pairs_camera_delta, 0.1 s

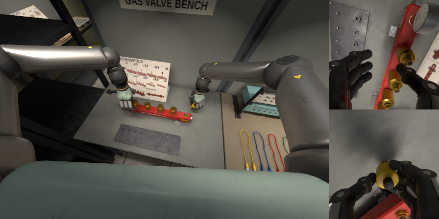R 214 -30 821, -2 55 84, 55 70 -45, 32, tips 0 -21 144, 23 17 145, 0 29 148, -23 11 144. L -212 -35 697, 0 54 84, 5 -84 54, 41, tips 0 31 145, 23 -29 147, 0 -28 146, -23 -29 146. Base. Head 2 57. Camera 748, 0 -54 -84

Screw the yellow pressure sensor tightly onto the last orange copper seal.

R: position x=-8 y=-14 z=-38 rotation rx=-0.1 ry=+0.0 rz=-0.1 grip=-15 thumb thumb_x=+0 thumb_y=+13 thumb_z=-3 index index_x=+0 index_y=-5 index_z=-2 middle middle_x=+0 middle_y=-19 middle_z=-5 ring ring_x=+0 ring_y=+2 ring_z=+1 | L: position x=+0 y=+0 z=+0 grip=-1 thumb thumb_x=+0 thumb_y=+0 thumb_z=+0 index index_x=+0 index_y=+0 index_z=+0 middle middle_x=+0 middle_y=+0 middle_z=+0 ring ring_x=+0 ring_y=+0 ring_z=+0 | base forward=+0 left=+0 turn_left=+0.0
